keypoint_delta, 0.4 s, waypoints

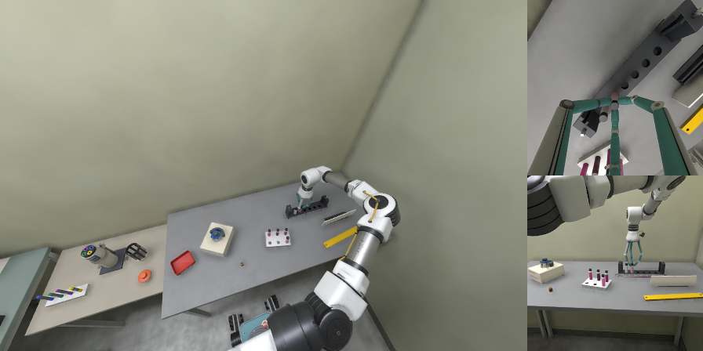R 236 977 592, 0 100 0, 48 0 -88, 14, tips 0 -13 199, 10 6 200, -13 7 200. Base. Camera 1061, 0 75 66, 100 0 0

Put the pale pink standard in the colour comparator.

R497481492493500512506500488t500491500i509506500m493505500 B500500500
